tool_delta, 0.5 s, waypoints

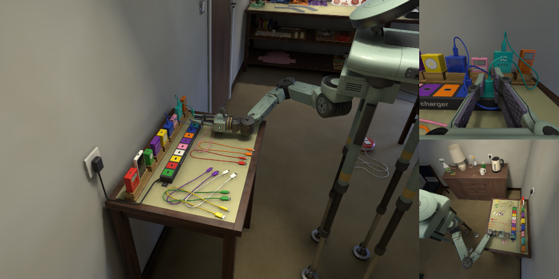R -63 809 1285, -97 3 25, 25 -1 97, 16. Base. Camera 872, 0 58 81, 100 0 0

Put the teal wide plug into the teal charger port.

R499500499500499500515 B500500500
